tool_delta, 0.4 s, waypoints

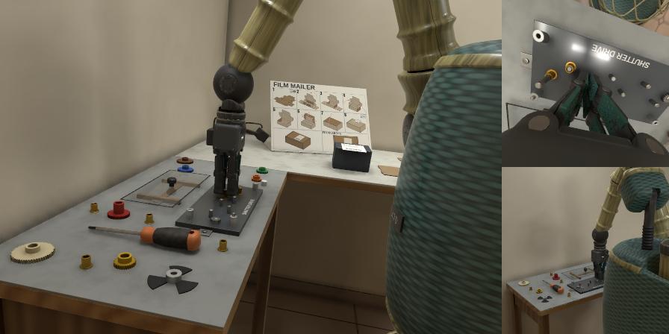R -34 259 807, 1 100 0, -19 0 -98, 4. Base. Camera 293, 2 25 97, 100 -9 0

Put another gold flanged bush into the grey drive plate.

R500500500500500500515 B500500500
